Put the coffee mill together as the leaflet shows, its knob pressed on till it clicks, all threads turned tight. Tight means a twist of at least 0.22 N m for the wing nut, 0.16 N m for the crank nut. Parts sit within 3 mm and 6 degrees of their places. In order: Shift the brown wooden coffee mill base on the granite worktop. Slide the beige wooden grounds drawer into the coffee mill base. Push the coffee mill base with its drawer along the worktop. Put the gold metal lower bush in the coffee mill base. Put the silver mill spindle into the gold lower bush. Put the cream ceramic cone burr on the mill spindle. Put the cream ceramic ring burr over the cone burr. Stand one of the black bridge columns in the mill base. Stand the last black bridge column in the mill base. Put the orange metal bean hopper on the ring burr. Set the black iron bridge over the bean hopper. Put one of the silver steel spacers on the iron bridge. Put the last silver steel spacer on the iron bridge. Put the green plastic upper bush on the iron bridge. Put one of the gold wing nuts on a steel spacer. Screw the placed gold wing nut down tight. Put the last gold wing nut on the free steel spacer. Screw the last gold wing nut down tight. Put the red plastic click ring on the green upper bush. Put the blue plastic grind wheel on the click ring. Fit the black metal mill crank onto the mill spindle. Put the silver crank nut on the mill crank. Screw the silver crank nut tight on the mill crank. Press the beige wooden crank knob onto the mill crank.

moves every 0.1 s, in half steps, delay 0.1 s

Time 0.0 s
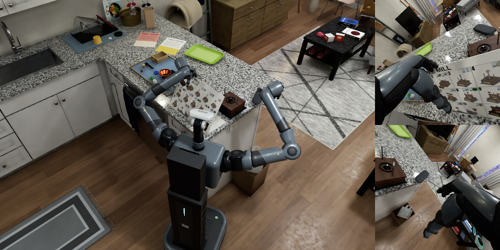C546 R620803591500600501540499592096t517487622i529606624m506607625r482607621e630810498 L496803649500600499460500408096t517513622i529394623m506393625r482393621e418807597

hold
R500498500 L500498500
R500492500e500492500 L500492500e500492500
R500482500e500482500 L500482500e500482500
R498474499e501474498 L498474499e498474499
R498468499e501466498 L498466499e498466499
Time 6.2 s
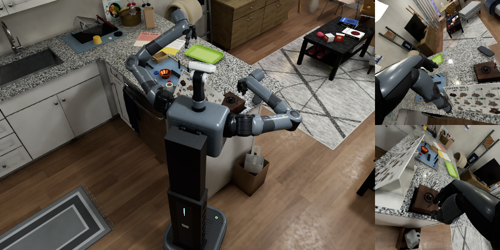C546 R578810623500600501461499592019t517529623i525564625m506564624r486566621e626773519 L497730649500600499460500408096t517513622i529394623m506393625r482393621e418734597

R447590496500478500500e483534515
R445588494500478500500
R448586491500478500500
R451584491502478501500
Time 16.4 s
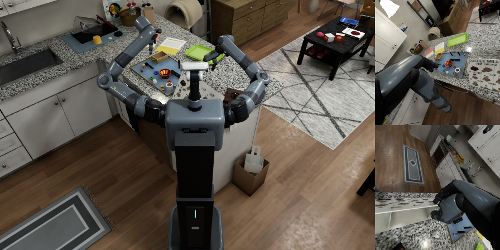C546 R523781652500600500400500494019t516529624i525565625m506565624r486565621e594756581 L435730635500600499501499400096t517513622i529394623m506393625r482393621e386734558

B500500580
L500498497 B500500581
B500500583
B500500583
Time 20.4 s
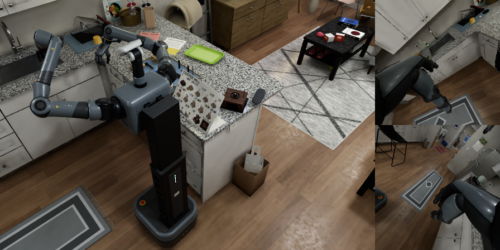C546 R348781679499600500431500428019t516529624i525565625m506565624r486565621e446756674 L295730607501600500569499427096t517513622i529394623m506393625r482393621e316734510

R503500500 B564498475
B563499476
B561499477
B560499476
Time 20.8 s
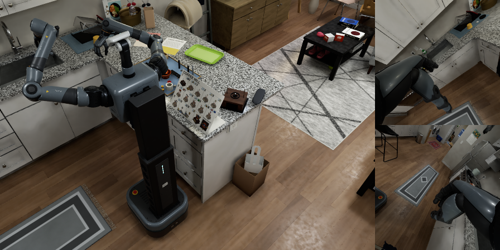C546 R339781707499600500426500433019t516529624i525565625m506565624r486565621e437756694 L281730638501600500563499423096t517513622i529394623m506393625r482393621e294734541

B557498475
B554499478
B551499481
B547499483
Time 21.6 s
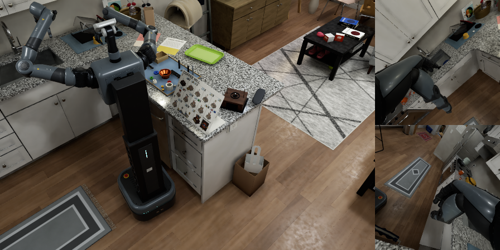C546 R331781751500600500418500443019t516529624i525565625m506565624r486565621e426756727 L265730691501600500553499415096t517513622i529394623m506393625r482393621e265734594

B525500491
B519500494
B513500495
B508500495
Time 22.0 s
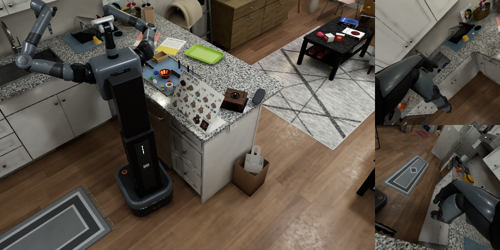C546 R329781762500600500417500445019t516529624i525565625m506565624r486565621e423756736 L262730703501600499551499414096t517513622i529394623m506393625r482393621e259734607

hold
hold
L503498497 B501500498
B503500498
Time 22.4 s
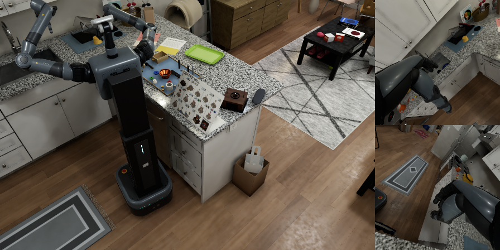C546 R329781762499600500416500445019t516529624i525565625m506565624r486565621e423756737 L262730704501600500550500414096t517513622i529394623m506393625r482393621e257734610

B504500498
B504500498
B505500498
B507500497
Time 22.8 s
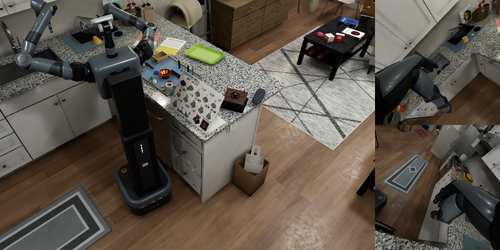C546 R329781764500600500416500446019t516529624i525565625m506565624r486565621e423756738 L261730706501600500550499413096t517513622i529394623m506393625r482393621e257734612

B507500497
B508500497
B509500497
B509500496
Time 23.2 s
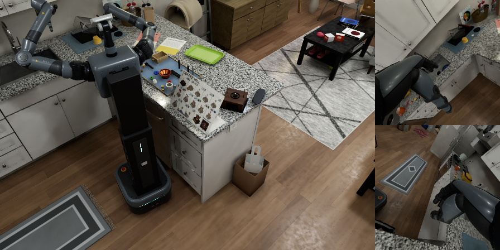C546 R329781768499600500415500447019t516529624i525565625m506565624r486565621e422756741 L260730710500600500549500413096t517513622i529394623m506393625r482393621e255734616

B509500496
B510500496
B510500496
B510500496
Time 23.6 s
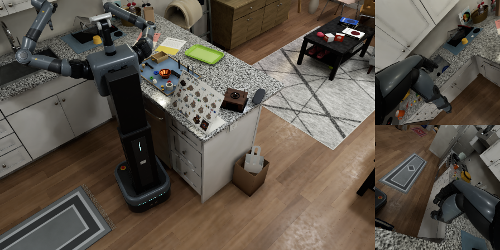C546 R329781772499600500415500448019t516529624i525565625m506565624r486565621e422756744 L259730715501600500548500412096t517513622i529394623m506393625r482393621e253734621

B511500496
B511500496
B510500496
B510500496
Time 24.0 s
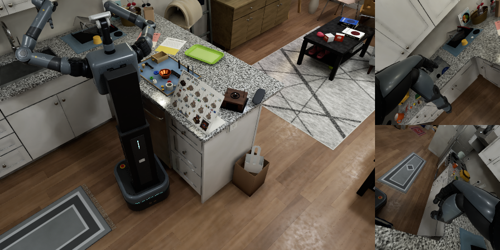C546 R328781777499600500414500449019t516529624i525565625m506565624r486565621e421756748 L258730721501600500547500412096t517513622i529394623m506393625r482393621e251734627

R501498498 B510500496
B509500496
B509500496
B509500496
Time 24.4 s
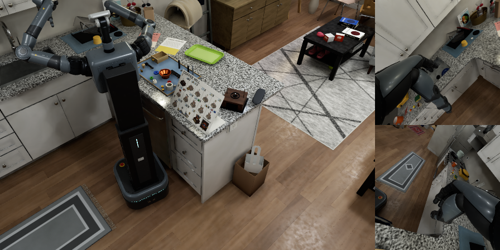C546 R328781781499600500413500450019t516529624i525565625m506565624r486565621e420756751 L257730726501600500546500411096t517513622i529394623m506393625r482393621e249734632

B508500497
B507500497
B506500498
B505500498
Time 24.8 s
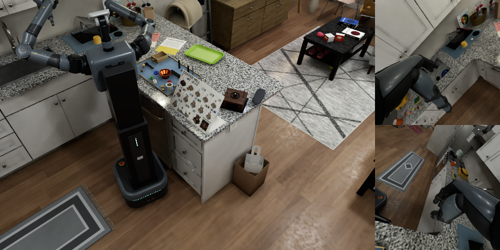C546 R328781785500600500413500451019t516529624i525565625m506565624r486565621e420756754 L257730731501600500545499411096t517513622i529394623m506393625r482393621e247734636

B504500498
B503500498
B502500499
hold
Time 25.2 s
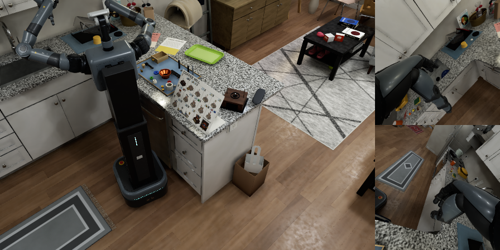C546 R328781787499600500413500451019t516529624i525565625m506565624r486565621e420756755 L256730733501600500545500410096t517513622i529394623m506393625r482393621e246734639

hold
B501500500
B502500500
B502500499
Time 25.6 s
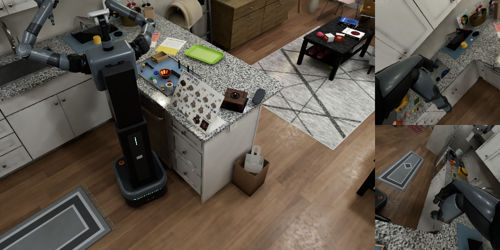C546 R328781787499600500413500451019t516529624i525565625m506565624r486565621e420756755 L256730733500600500544500410096t517513622i529394623m506393625r482393621e246734639

B503500499
B504500498
B504500498
B504500498
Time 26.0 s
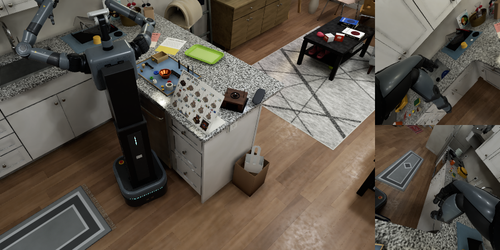C546 R328781788499600500413500452019t516529624i525565625m506565624r486565621e420756756 L256730735501600500544500410096t517513622i529394623m506393625r482393621e245734641

B505500498
B505500498
B505500498
B505500498
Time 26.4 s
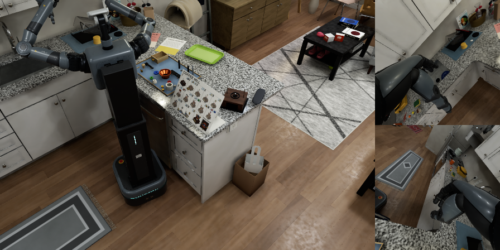C546 R328781790499600500412500452019t516529624i525565625m506565624r486565621e419756758 L256730737501600500544500410096t517513622i529394623m506393625r482393621e244734643

B505500498
B504500498
B504500498
B494498502
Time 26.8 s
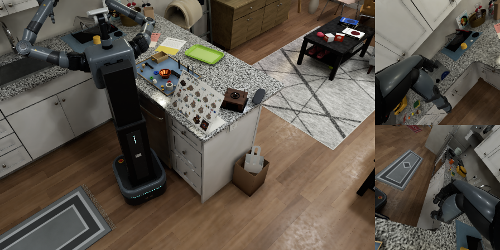C546 R328781792500600500412500452019t516529624i525565625m506565624r486565621e419756759 L255730739501600500543499410096t517513622i529394623m506393625r482393621e244734645

B488497505
hold
hold
hold
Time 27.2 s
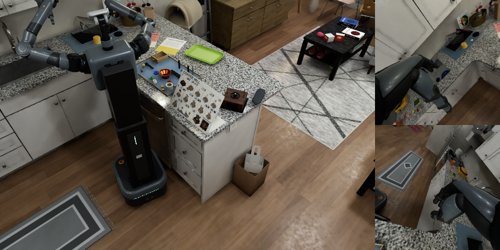C546 R328780788499600501412500452019t516529624i525565625m506565624r486565621e419756757 L256729734500600500544500410096t517513622i529394623m506393625r482393621e245734642

hold
hold
hold
hold
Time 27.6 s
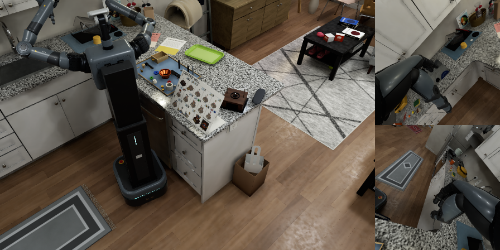C546 R328781790500600500412500452019t516529624i525565625m506565624r486565621e420756757 L256731737501600499544499410096t517513622i529394623m506393625r482393621e245734642

hold
hold
hold
B500500500
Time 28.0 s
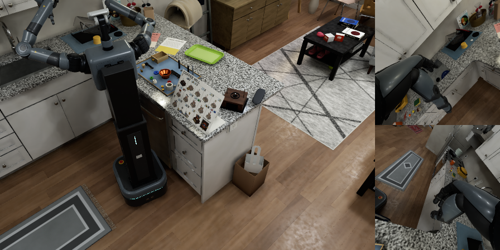C546 R328781788499600501413500452019t516529624i525565625m506565624r486565621e419756757 L256730735500600500544500410096t517513622i529394623m506393625r482393621e245734642

hold
hold
hold
hold
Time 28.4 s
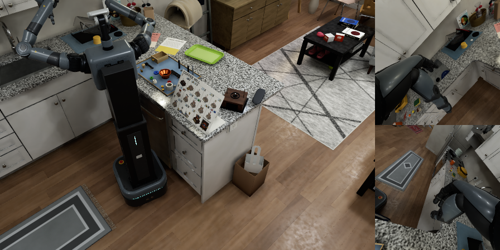C546 R328781789499600500412500452019t516529624i525565625m506565624r486565621e420756757 L256730735501600500544499410096t517513622i529394623m506393625r482393621e245734642

hold
B498500501
B495500502
B495500502
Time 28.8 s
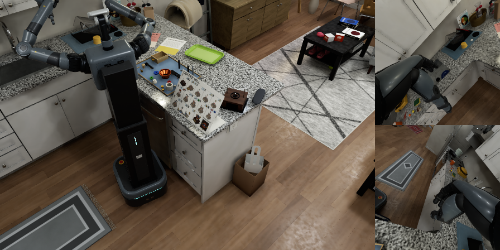C546 R327781788500600500413500451019t516529624i525565625m506565624r486565621e419756757 L256730735501600500544499410096t517513622i529394623m506393625r482393621e245734641

B497500500
Rt500498500i500504500m500501500 B502500499
Rt500483502i502521500m500512501r500504501
Rt500461499i504544494m500534499r499517501
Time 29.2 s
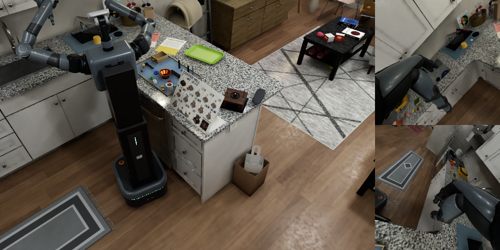C546 R328780786499600501413500451022t516528624i525567625m506565624r486566621e420756756 L257729733500600500544500410096t517513622i529394623m506393625r482393621e246734640

R496504505t500448490i505550487m500553490r496545495 L496502505
R497498495t501453483i504540484m500547486r495552487 L498498493
Rt501470484i502522488m500533484r496544482
R502496494i501512492
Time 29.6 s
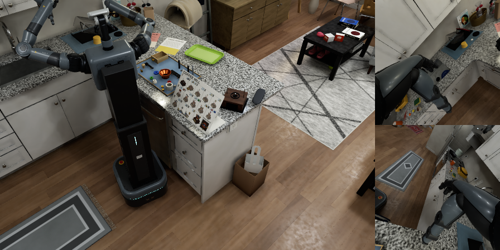C546 R327781788500600500413500451096t517474616i531622612m506620615r481614614e419756756 L256730734501600500545499410096t517513622i529394623m506393625r482393621e246734640

Rm500507495r499511493
R503502505t500497496 L502502507
hold
L502500501
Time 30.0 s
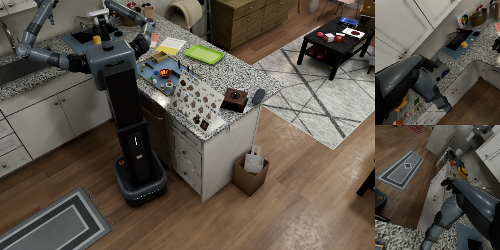C546 R327781787499600500413500451096t517464607i532630606m506631608r480631604e419756756 L256730733501600500545499411096t517513622i529394623m506393625r482393621e246734640

hold
R508498499500504500500t500505504i499494505m500495505r501493505
R523496506500510500500t500508508i499489509m500489509r501488510
R540504514500518500500t500511509i499488510m500488510r501488510
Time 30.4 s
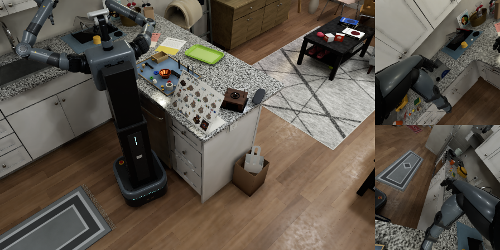C546 R329781788500600500412500453096t517465608i531627609m506628610r480627607e420756756 L256730733501600500545500410096t517513622i529394623m506393625r482393621e246734640

R552518519500524500500t500512507i499488509m500488509r501488509
R565532522500530500500t500511505i499494504m500495504r501494504
R576542523500534500500t500506503i500496502m500497502r500495503
R582550525500534500500t499501501i500495502m500498500r500498501e584504470
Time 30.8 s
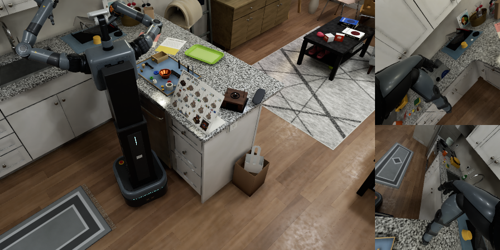C546 R341786792500600501404500472096t517479618i530614619m506616620r481615617e433757754 L256730734501600500545499410096t517513622i529394623m506393625r482393621e246734640

R584554527500532500500t499492496i500498501m500497501e580502464
R582556525499532502500t500498498e570498464
R581558527499530502500t500501500
R581560527500530500500t500504502
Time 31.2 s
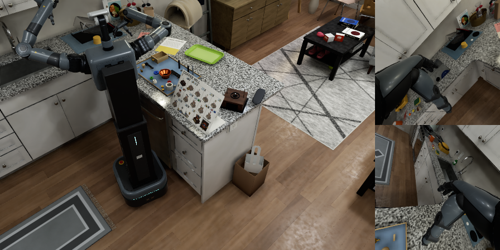C546 R360798798499600500400499497096t517477617i530612620m506613621r481613618e450758746 L256730733501600500545500410096t517513622i529394623m506393625r482393621e246734640

R580560526500530500500t500504502i500498501m500499501
R580560526500530500500t500517505i499490504m500494502
R580560526501528498500t500502500i500501500m500500501
R580562526501528498500m500502500
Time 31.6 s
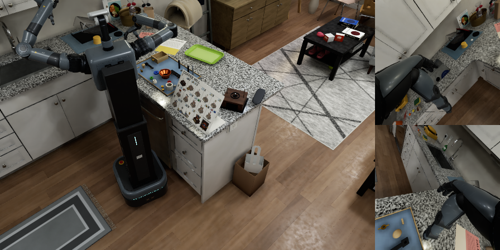C546 R377811804499600500402499520096t517487621i529606622m506610622r481613618e462757738 L256730733501600500545500410096t517513622i529394623m506393625r482393621e246734640

R577564526500530500500m500503499
R577564526500530500500
R578564524500528500500
R575566525500528500500
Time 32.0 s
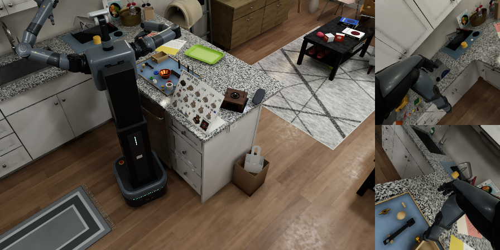C546 R395825810499600500409499542096t517482618i530612620m506613622r481613618e468756732 L256730733501600500545500410096t517513622i529394623m506393625r482393621e246734640

R575566525501530498500e510502490
R574566523501532498500
R569566523500532500500
R559564519500530500500
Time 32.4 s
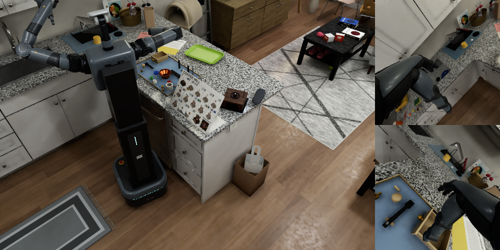C546 R411840816499600500422499562096t517482618i530612620m506613621r481613618e470758729 L256730733501600500545500410096t517513622i529394623m506393625r482393621e246734640

R547554515501526498500
R531540510501518498500
R516530505500510500500
R509518502
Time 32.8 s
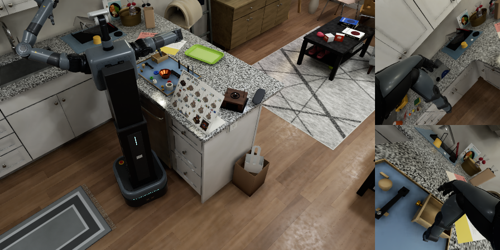C546 R421851819499600500433499574096t517482618i530612620m506613621r481613618e470762729 L256730734500600500545500410096t517513622i529394623m506393625r482393621e246734640

R503508500
hold
hold
hold
R499508514
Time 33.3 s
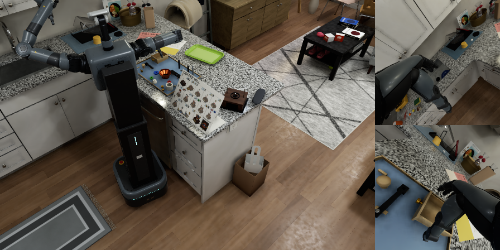C546 R421853819499600500434499575096t517482618i530612620m506613621r481613618e470764729 L256730733501600500545500410096t517513622i529394623m506393625r482393621e246734640

R497520526503500500500
R496532520
R499540507
R500530500500500500500
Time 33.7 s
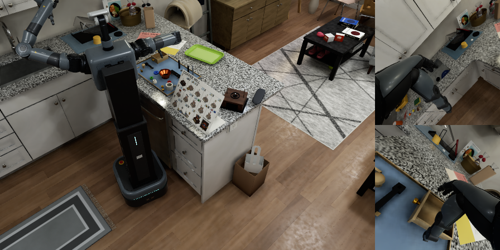C546 R421857823499600501434499575096t517482618i530612620m506613621r481613618e467768731 L256730733500600500545500410096t517513622i529394623m506393625r482393621e246734640

R501516498
hold
hold
Rt500500501i500496503m500497502r500497502
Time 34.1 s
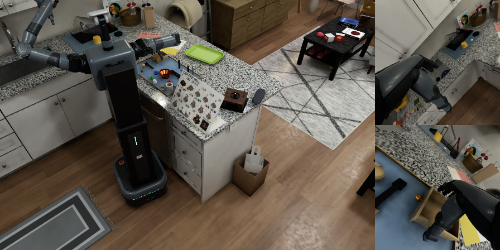C546 R421862823499600501434499575096t517482618i530612620m506613621r481613618e466772732 L256730733500600500545500410096t517513622i529394623m506393625r482393621e246734640

Rt500503502i499493503m500495503r501494503
Rt500504502i499493503m500495502
Rt500505502i499495502m500494501r501494501
Rt500503502m500495501r500495501
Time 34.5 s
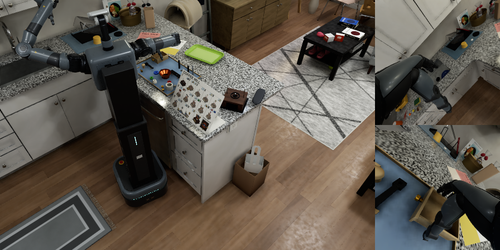C546 R421862823499600501434499575096t517484620i529606623m506609624r482608620e466771732 L256730734501600500545500410096t517513622i529394623m506393625r482393621e246734640

Rt500502502r501494500
Rt500503501i500496501m500494500r501494500
Rt500504502i499492501
Rt500505502m500495500r500495500
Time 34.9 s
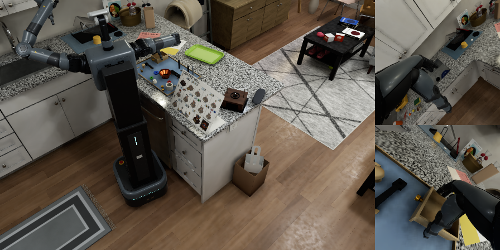C546 R421862823499600501434499575096t517487622i529603624m506603625r483601621e466771732 L256730733501600500545500410096t517513622i529394623m506393625r482393621e246734640

Rt500509501i500495500m500495500r501494500
Rt500504501i500496500m500495500
Rt500499500i500501500m500495500r500499500
Rt500500501i500499500m500499500r500499500
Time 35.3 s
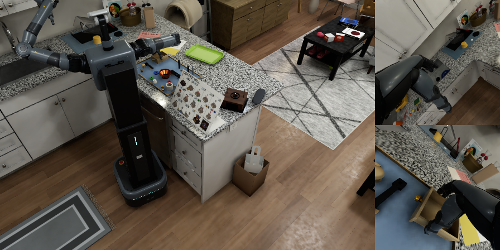C546 R421862823499600501434499575087t517493623i528596625m506596624r483595621e466771732 L256730734501600500545500410096t517513622i529394623m506393625r482393621e246734640

Rt500514502i500495500m500499500r500499500
Rt501524503i499489501m500496500r500497501
Rt501529502i499486501m500493500r500495501
Ri499485501m500492500
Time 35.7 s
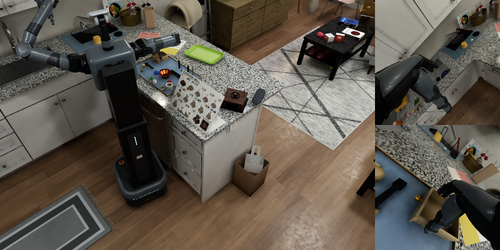C546 R421862823499600501434499575084t517495624i528595624m506596624r483596621e466771732 L256730733501600500545500410096t517513622i529394623m506393625r482393621e246734640

R500498500t500525501i499484501r500495500
Rm500491500
R500496500
R500494500
R498494499
R498494499
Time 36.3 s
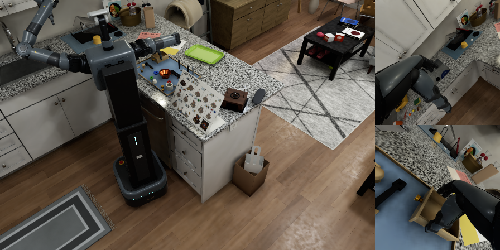C546 R421861823499600501434499575083t517496624i528595625m506595624r483595621e466771731 L256730734500600500545500410096t517513622i529394623m506393625r482393621e246734640

R500494500
R500494500
R500496500
hold
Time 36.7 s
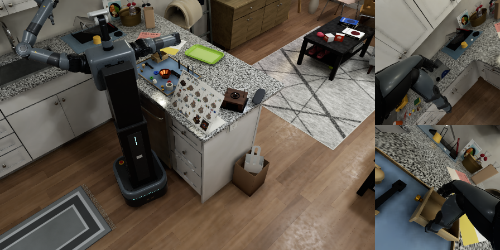C546 R421860823499600501434499575083t517496624i528595625m506595624r483595621e467770731 L256730734501600500545500410096t517513622i529394623m506393625r482393621e246734640

hold
R501492498
R501482498
R500466500
